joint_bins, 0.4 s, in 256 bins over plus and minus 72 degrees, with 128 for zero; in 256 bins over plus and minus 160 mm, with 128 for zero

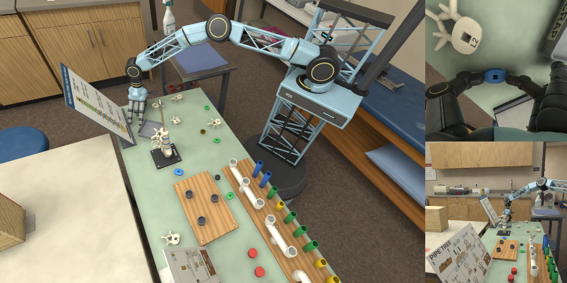R joints 68 78 30 49 -29 58 -78, 579 -736 7, 8 5 -100, 84 54 9, 39, tips 0 -35 158, 30 115 165, 0 28 159, -30 114 165. Torso joints 502. Base. Camera 1106 129 934, -53 -34 -78, -62 78 8

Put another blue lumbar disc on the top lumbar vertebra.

128 127 128 129 128 129 128 41 128 128 128 128 124 130 128 128 128 128 120 133 128 128 128 128
